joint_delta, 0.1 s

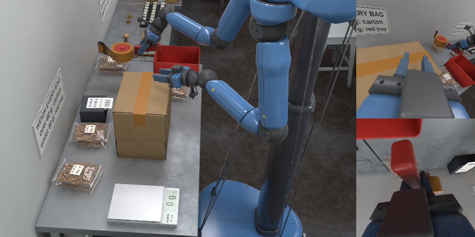R joints 37 14 82 26 -74 130, 559 -460 972, 56 10 -82, -18 98 0, 26. L joints -45 -20 122 -29 -32 30, 428 -48 1111, 84 -47 -27, -49 -87 1, 36. Torso joints 829. Base. Camera 291 1409 2112, 3 -77 -64, -100 -6 2

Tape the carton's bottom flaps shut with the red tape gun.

R502495508506500499474 L500497502499502501500 B500499500
